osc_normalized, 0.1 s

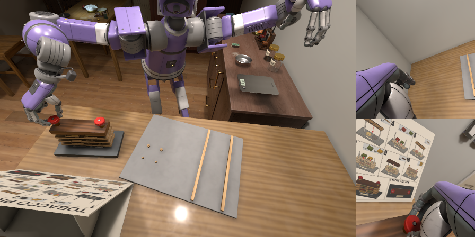R 362 -507 981, 0 -1 -100, 48 -88 0, 25, tips 13 26 123, 24 66 125, 7 66 125, -10 42 57. L 419 300 1215, 0 0 -100, -100 0 0, 96, tips 15 12 123, 21 -106 124, 4 -106 125, -13 -107 122. Base. Camera 837 -228 1438, -61 22 -76, 29 96 4

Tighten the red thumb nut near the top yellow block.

[0.002, -0.001, 0.003, -0.001, -0.001, -0.108, 0.79, 0.000, 0.000, 0.000, 0.000, 0.000, 0.000, 0.000, 0.000, 0.000, 0.000, 0.000, 0.000, 0.000, 0.000, 0.000, 0.000, 0.000, 0.000, -1.00, 0.000, 0.000, 0.000, 0.000, 0.000, 0.000, 0.000, 0.000, 0.000, 0.000, 0.000, 0.000, 0.000, 0.000, 0.000]
